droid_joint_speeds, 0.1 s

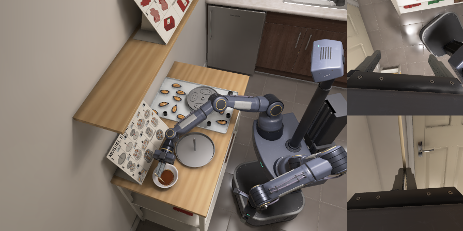R joints -5 72 16 40 52 38 83, 775 86 193, 49 85 -21, -86 50 0, 5. L joints -6 2 -21 106 -16 65 -54, 377 344 180, 6 -6 -100, -70 -71 0, 110. Torso joints 513. Base. Camera 664 682 1503, -2 -59 -81, -98 16 -10

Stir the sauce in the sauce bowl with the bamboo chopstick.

[0.34, -0.41, 0.37, 0.97, 0.24, -0.35, -0.61, 1.00, 0.00, 0.00, 0.00, 0.00, 0.00, 0.00, 0.00, 0.00, 0.000, 0.000, 0.000, 0.00]
